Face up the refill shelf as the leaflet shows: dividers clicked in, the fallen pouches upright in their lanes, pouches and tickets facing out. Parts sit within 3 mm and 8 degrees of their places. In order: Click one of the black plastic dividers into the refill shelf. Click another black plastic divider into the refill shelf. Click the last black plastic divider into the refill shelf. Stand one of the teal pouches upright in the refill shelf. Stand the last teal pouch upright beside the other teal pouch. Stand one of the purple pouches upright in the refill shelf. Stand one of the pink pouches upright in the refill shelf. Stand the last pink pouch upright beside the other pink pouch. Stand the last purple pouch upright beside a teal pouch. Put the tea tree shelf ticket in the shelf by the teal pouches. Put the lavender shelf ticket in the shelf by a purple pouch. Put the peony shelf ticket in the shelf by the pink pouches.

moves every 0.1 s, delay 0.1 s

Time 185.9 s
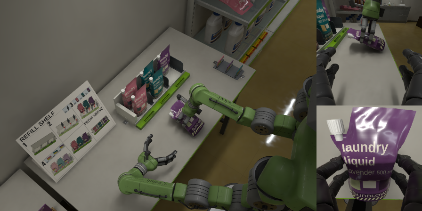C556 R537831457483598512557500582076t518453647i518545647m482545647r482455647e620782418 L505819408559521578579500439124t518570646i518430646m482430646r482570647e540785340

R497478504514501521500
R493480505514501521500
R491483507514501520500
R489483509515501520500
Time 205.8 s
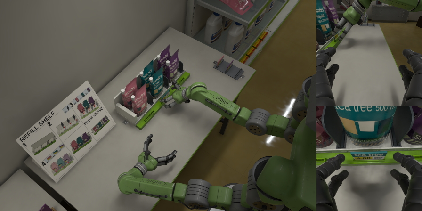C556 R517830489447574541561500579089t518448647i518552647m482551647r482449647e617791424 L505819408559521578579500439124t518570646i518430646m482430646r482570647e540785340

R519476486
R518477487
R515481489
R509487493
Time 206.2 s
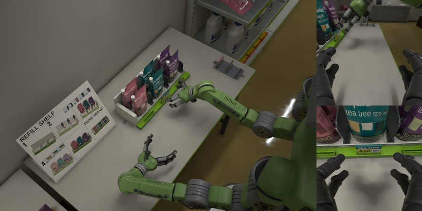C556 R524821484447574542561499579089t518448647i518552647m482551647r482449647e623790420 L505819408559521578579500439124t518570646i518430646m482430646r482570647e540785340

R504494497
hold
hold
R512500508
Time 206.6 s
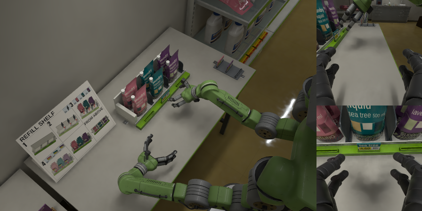C556 R526818482447574541561500579089t518448647i518552647m482551647r482449647e625790419 L505819408559521578579500439124t518570646i518430646m482430646r482570647e540785340

R524501516
R536503525
R543504531
R548505535
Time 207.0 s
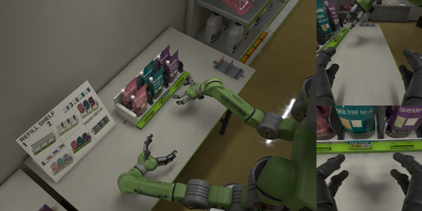C556 R535819488447574541561500579089t518448647i518552647m482551647r482449647e629790419 L505819408559521578579500439124t518570646i518430646m482430646r482570647e540785340

R550505537500500500500
R550504537
R550504536
R550504537
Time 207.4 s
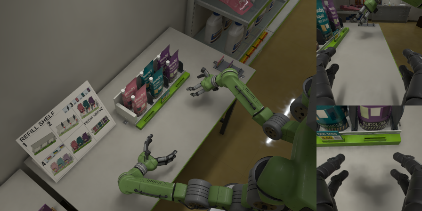C556 R555821503446574541561500579089t518448647i518552647m482551647r482449647e636792419 L505819408559521578579500439124t518570646i518430646m482430646r482570647e540785340

R550505537500500500500
R551505537
R551505536
R550504536
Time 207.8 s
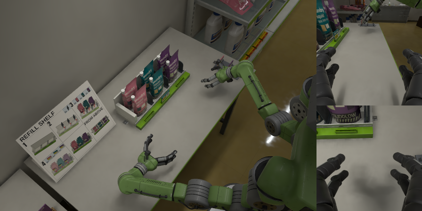C556 R576823519446574540560501580089t518448647i518552647m482551647r482449647e639792424 L505819408559521578580500439124t518570646i518430646m482430646r482570647e540785340

R550504536
R550505536
R549504535
R546503533
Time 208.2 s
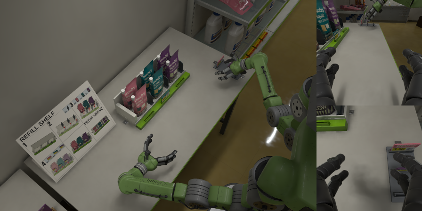C556 R597825535446574540560501580089t518448647i518552647m482551647r482449647e642790434 L505819408559521578580500439124t518570646i518430646m482430646r482570647e540785340

R540503528
R531502521
R521501514
R511500506
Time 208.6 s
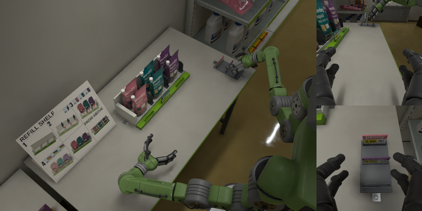C556 R614827547446574540560501580089t518448647i518552647m482551647r482449647e647787445 L505819409559521578580500439124t518570646i518430646m482430646r482570647e540785340

Re500504504
R500499499
hold
R499500499
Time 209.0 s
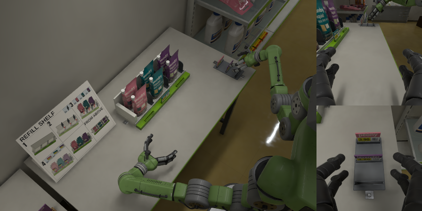C556 R617827549446574541561500580089t518448647i518552647m482551647r482449647e648788447 L505819408559521578579500439124t518570646i518430646m482430646r482570647e540785340

R496508501
R494516502500500499500
R494519503
R495517503t500504500i500498500m500498500r500502500
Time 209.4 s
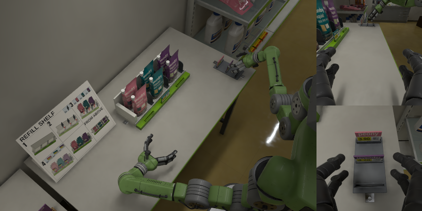C556 R616830549447574540561500580089t518448647i518552647m482551647r482449647e647788447 L505819408559521578579500439124t518570646i518430646m482430646r482570647e540785340

R495515502t500510500i500492500m500493500r500508500
R496513501t500513500i500489500m500489500r500511500
R498508500t500509500i500489500m500489500r500511500
Rt500505500i500490500m500490500r500505500
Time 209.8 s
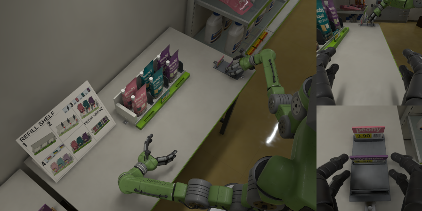C556 R614837551447575540560500580078t518454647i518548647m482548647r482453647e646790448 L505819409559521578579500439124t518570646i518430646m482430646r482570647e540785340

Rt500491500i500501500m500495500r500505500
Rt500501500i500498500m500498500r500502500
Rt500507499i500494499m500495499r500508499
Rt500512499i500487498m500489498r500512498
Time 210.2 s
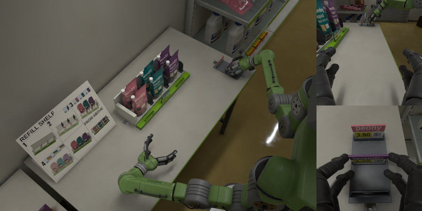C556 R613839551447575541561500580071t518455647i518542647m482537647r482461647e646790448 L505819408559521578579500439124t518570646i518430646m482430646r482570647e540785340

Rt500510499i500485498m500488498r500512498
R501498499t500512499i500482498m500489498r500511498
R501493499t500513499m500493499r500507499
R500487499t500513498
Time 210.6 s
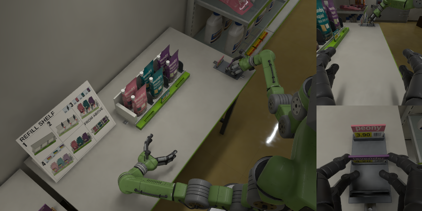C556 R613839551447575541561500580065t518459647i518540646m482527645r482472645e646790448 L505819408559521578579500439124t518570646i518430646m482430646r482570647e540785340

R500483499t500511498i500485498m500501500r500499500
R500481499t500508499i500488499m500505501r500496501
R500476499t500506499i500490499m500507501r500493501
R500471499t500505499i500492499m500507501r500493501
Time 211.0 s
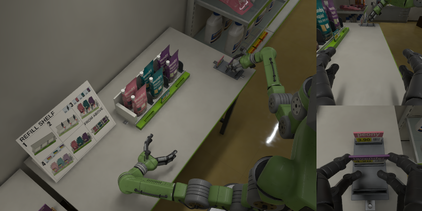C556 R613834551447575541561500579065t518460647i518541647m482523644r482477644e646788448 L505819408559521578579500439124t518570646i518430646m482430646r482570647e540785340

R500473499t500505500m500505501r500495501
R501479499t500509499i500487498m500498500r500502500
R501488499t500512499i500482498m500492499r500508499
Rt500513498
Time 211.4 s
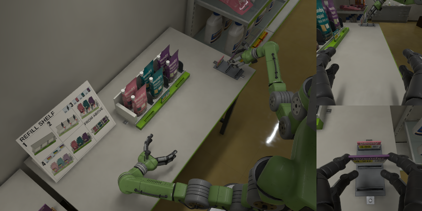C556 R613823551447575541561500579066t518459647i518541647m482530646r482470646e646785449 L505819408559521578579500439124t518570646i518430646m482430646r482570647e540785340

R500499500
Rt500511499i500485498m500500499r500499500
R498499498t500507500i500489499m500506501r500494501
R488499493t500506500i500491499m500508501r500492501
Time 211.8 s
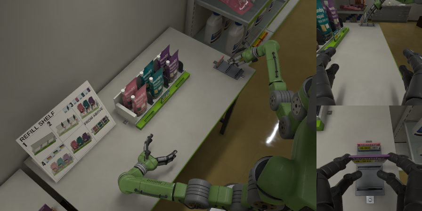C556 R613821551447575541561500580065t518460646i518541647m482523645r482477645e646784449 L505819408559521578579500439124t518570646i518430646m482430646r482570647e540785340

R475498487t500505499i500493499m500507501r500493501
R461499481t500507499i500491499m500502500r500498500
R450498477t500511499i500484498m500495499r500505499
R444499474499500500500t500512499i500481498m500492499r500508499
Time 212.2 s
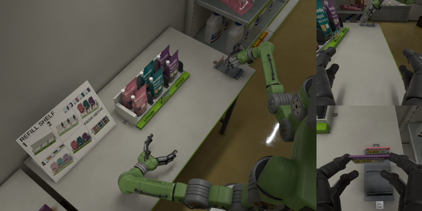C556 R603821547447575541561500579066t518460646i518541647m482530646r482470646e643786445 L505819409559521578579500439124t518570646i518430646m482430646r482570647e540785340

R443498473r500508499
R443499473i500483498r500504500
R443499473500499500500t500509499i500487498m500502500r500498500
R442499473t500507499i500489499m500505501r500494501
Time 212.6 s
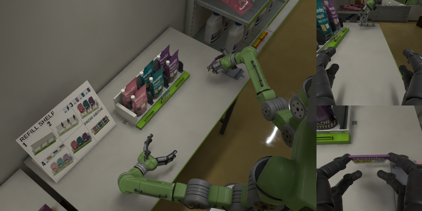C556 R579821536448575540561500579065t518460647i518541647m482523645r482478645e636787439 L505819408559521578579500439124t518570646i518430646m482430646r482570647e540785340

R442498473t500506499i500491499m500507501r500492501
R442498473499500500500t500505499i500492499m500507501r500493501
R445500475t500506499i500491499m500503500r500497500
R452505480t500510499i500485498m500496499r500504499
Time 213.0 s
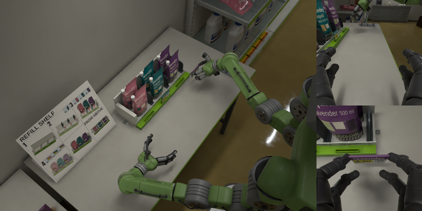C556 R554821525448576540561500580066t518459646i518541647m482529646r482471646e628786436 L505819408559521578579500439124t518570646i518430646m482430646r482570647e540785340

R463512487t500512499i500482498m500492499r500508499
R477516495m500492499r500508499
R489516500m500496499
R497511501t500510499i500486498m500501500r500499500
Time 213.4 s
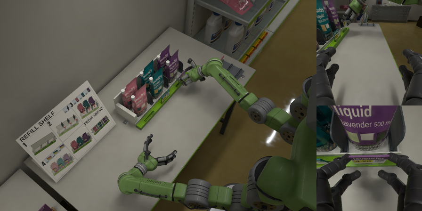C556 R537825520448576539561500579065t518460647i518541647m482524645r482476645e620786437 L505819408559521578579500439124t518570646i518430646m482430646r482570647e540785340

Rt500508499i500489499m500505501r500495501e497507503
Rt500506499i500491499m500507501r500493501
Rt500505500i500492499m500507501r500493501
R501500500m500505501
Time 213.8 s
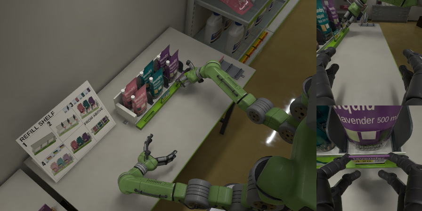C556 R536828520448576539561501580065t518460646i518541647m482526645r482473646e620787437 L505819408559521578579500439124t518570646i518430646m482430646r482570647e540785340

R501503501t500509500i500487499m500498500r500502500
R501507501t500513499i500483498m500492499r500508499
R501508501501500499500t500513498i500482497r500509498
R501508500r500506498
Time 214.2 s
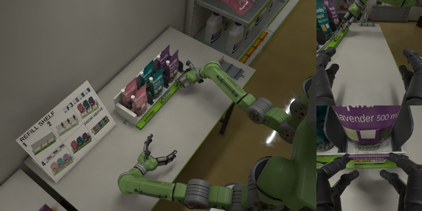C556 R536829520448576539560500580065t518460647i518541647m482529646r482471646e620788437 L505819408559521578579500439124t518570646i518430646m482430646r482570647e540785340

R501507499500500500500t500509499i500486499m500501500r500499500
R502507499t500507499i500489499m500505501r500494501
R501504500t500506499i500491499m500507501r500492502
Rt500505499i500492499m500507501r500493501
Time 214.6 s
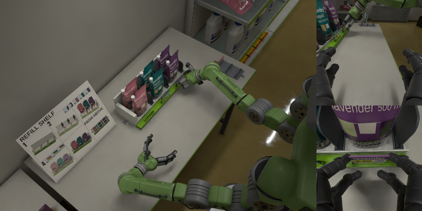C556 R536833521448576539561500580065t518460647i518541647m482524645r482476645e620789437 L505819408559521578579500439124t518570646i518430646m482430646r482570647e540785340

R501499499i500491499m500504500
Rt500509499i500486498m500497499r500503499
Ri500487499m500494499r500506499
Rt500503500i500496500m500498500r500502500
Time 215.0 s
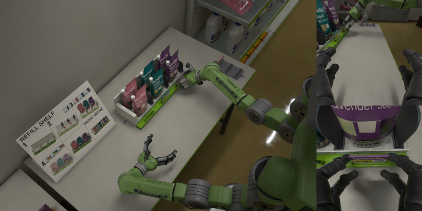C556 R536834521448576539561500580066t518459646i518541646m482530646r482470646e620789437 L505819408559521578579500439124t518570646i518430646m482430646r482570647e540785340

Rt500499500i500501500m500503501r500497501
Rt500498500i500502500m500505501r500495501
Rt500498500i500502500m500505500r500495500
Rt500498500i500503500m500505500r500496500
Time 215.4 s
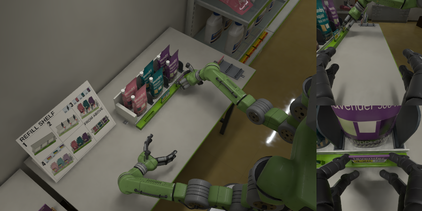C556 R536834521448576539561500580068t518458647i518542647m482528646r482472646e620789437 L505819408559521578579500439124t518570646i518430646m482430646r482570647e540785340

Rt500495500i500505500m500508500r500492500
Rt500490500i500510500m500518501r500482501
Rt500490500i500510500m500518501r500482501
Rt500495500i500506500
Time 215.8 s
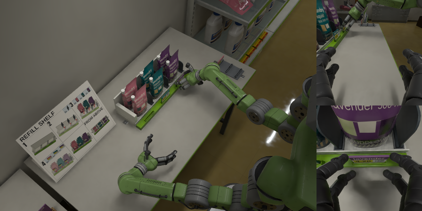C556 R536834521448576539561500580079t518452647i518548647m482538646r482462646e620789437 L505819408559521578579500439124t518570646i518430646m482430646r482570647e540785340

Ri500501500
Rt500501500
Rr500499500
Ri500499500
R502498499
R506492496
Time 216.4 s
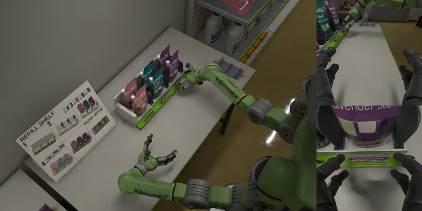C556 R536834521448576539561500580089t518448647i518553647m482551647r482449647e620789437 L505819408559521578579500439124t518570646i518430646m482430646r482570647e540785340

R510486493
R513481490
R514479489
R516476487
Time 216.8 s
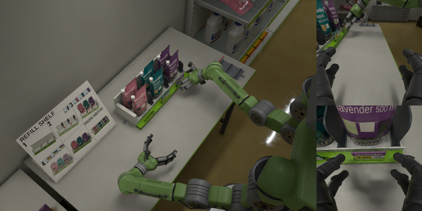C556 R539830519448576540561500580089t518448647i518553647m482551647r482449647e622789434 L505819408559521578579500439124t518570646i518430646m482430646r482570647e540785340

R518475486
R516478488
R513484492
R507491495
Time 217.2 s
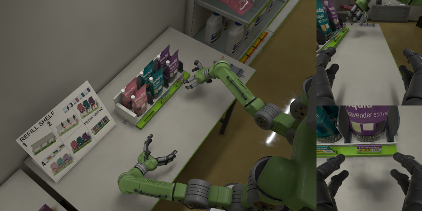C556 R547819513448576540561499580089t518448647i518553647m482551647r482449647e627788429 L505819408559521578579500439124t518570646i518430646m482430646r482570647e540785340

R503497498
hold
hold
R511501508
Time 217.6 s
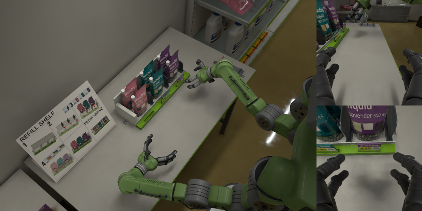C556 R548817512448576540561500580089t518448647i518553647m482551647r482449647e628787428 L505819408559521578579500439124t518570646i518430646m482430646r482570647e540785340

R522503517
R533505527
R541506534500500501500
R546507537
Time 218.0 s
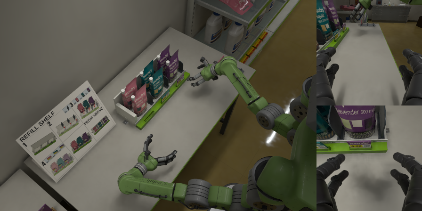C556 R556819518448576539560500580089t518448647i518552647m482551647r482449647e630788431 L505819408559521578579500439124t518570646i518430646m482430646r482570647e540785340

R548507538501500501500
R548508539
R548507540
R547507539501501500500
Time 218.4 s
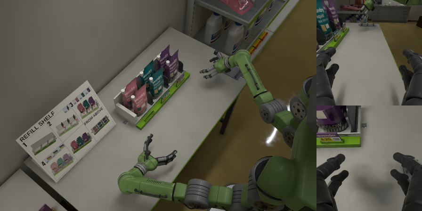C556 R576822534447575539560500580089t518448647i518552647m482551647r482449647e635787438 L505819408559521578580500439124t518570646i518430646m482430646r482570647e540785340

R547507538
R544506535
R538505531
R529504523501500500500
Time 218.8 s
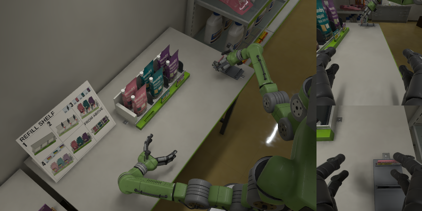C556 R595825551447575540560500580089t518448647i518552647m482551647r482449647e640785450 L505819408559521578580500439124t518570646i518430646m482430646r482570647e540785340

R520502515
R511500507501501500500
hold
hold
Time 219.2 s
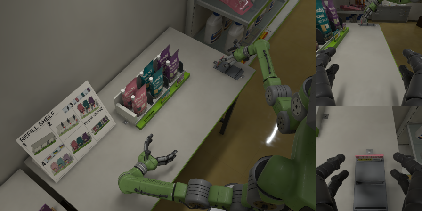C556 R604827558447574540560500580089t518448647i518552647m482551647r482449647e643783456 L505819409559521578580500439124t518570646i518430646m482430646r482570647e540785340

hold
hold
hold
hold
R500499498
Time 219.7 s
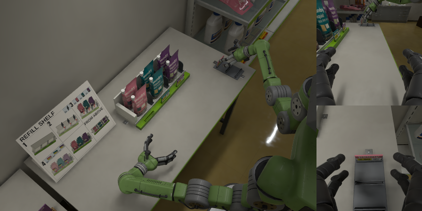C556 R604827558447574541561500579089t518448647i518552647m482551647r482449647e643783456 L505819408559521578579500439124t518570646i518430646m482430646r482570647e540785340

Re499505502
hold
hold
R497508502
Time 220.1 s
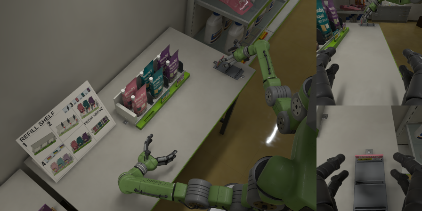C556 R604827558447574541561500579089t518448647i518552647m482551647r482449647e643784456 L505819408559521578579500439124t518570646i518430646m482430646r482570647e540785340

R494518504
R494520504
R495518503t500503500i500498500m500498500r500502500
R495515502t500509500i500492500m500492500r500507500
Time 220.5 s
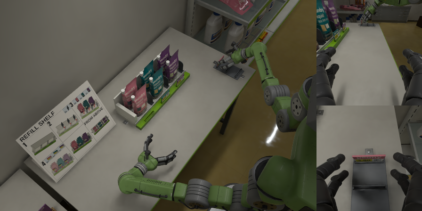C556 R602834560447574541561500579089t518448647i518552647m482551647r482449647e642785457 L505819409559521578580500439124t518570646i518430646m482430646r482570647e540785340

R496514501500500500500t500512500i500488500m500489500r500511500
R498508500i500488500m500488500r500511500
R500502500t500506500i500490500m500495500r500510500
Rt500492500i500501500m500495500r500505500
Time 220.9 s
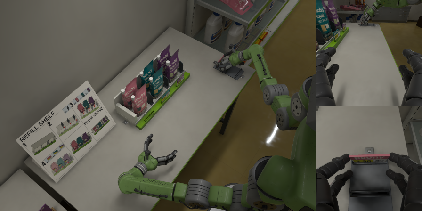C556 R600839561447575540561500580068t518459647i518542647m482540647r482459647e641785459 L505819408559521578579500439124t518570646i518430646m482430646r482570647e540785340

Rt500498500i500495500m500495500r500504500
Rt500503500i500490499m500489499r500508499
Rt500510499i500484497m500486497r500513497
Rt500509499i500484497m500487497r500513497
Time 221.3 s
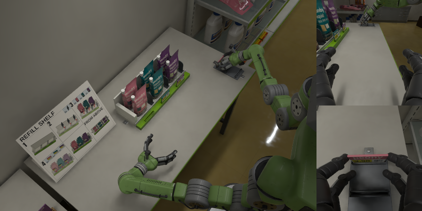C556 R600839561447575540561500580067t518456647i518539647m482533646r482467647e641785459 L505819408559521578579500439124t518570646i518430646m482430646r482570647e540785340

R500498498t500512499i500482498m500489498r500511498
R500493498
R500487499
R500482499t500510499i500483497m500500501r500500501
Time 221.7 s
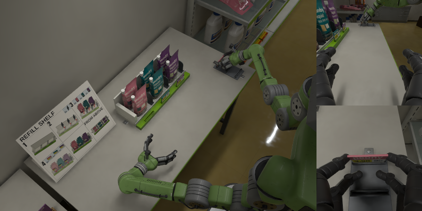C556 R600837561447574541561500579065t518457647i518538647m482520644r482479644e641785459 L505819409559521578579500439124t518570646i518430646m482430646r482570647e540785340

R500480499t500508499i500487498m500504501r500496501
R501475499t500506499i500489498m500506501r500494501
R501471499t500505500i500491499m500507501r500493501
R501473499i500492499
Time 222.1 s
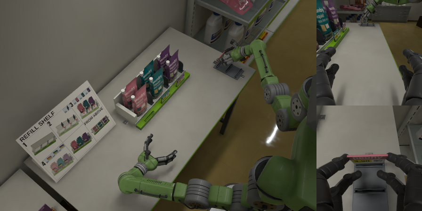C556 R600828561447574541561500579066t518457646i518538647m482524645r482476645e641783459 L505819408559521578579500439124t518570646i518430646m482430646r482570647e540785340

R500480499t500509500i500487499m500499500r500502500
R500488499t500512499i500484498m500493499r500507499
Ri500483497r500508498
Rm500495499
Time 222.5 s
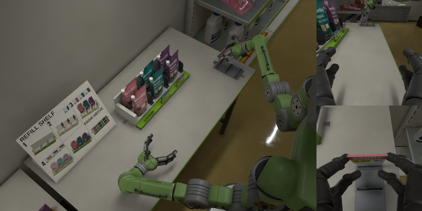C556 R600821561447574541561500579065t518457647i518538647m482523645r482477645e641780459 L505819408559521578579500439124t518570646i518430646m482430646r482570647e540785340

Rt500510499i500484498m500499500r500501500
R499499497t500507500i500489499m500505501r500495502
R490499488t500506500i500491499m500507502r500492502
R478499477t500505500i500492499m500508501r500492501
